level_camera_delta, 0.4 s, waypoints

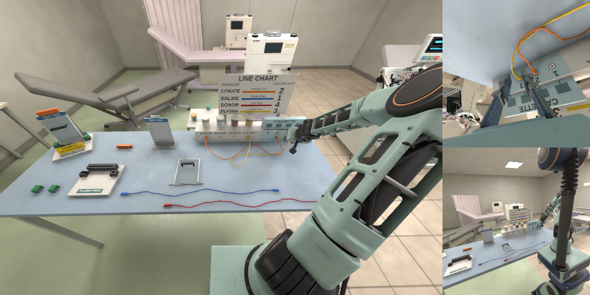R 391 573 619, 16 78 61, -97 0 26, 29. Base. Camera 675, 0 71 70, 100 0 0

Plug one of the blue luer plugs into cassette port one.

R438494399495556504500 B500500500
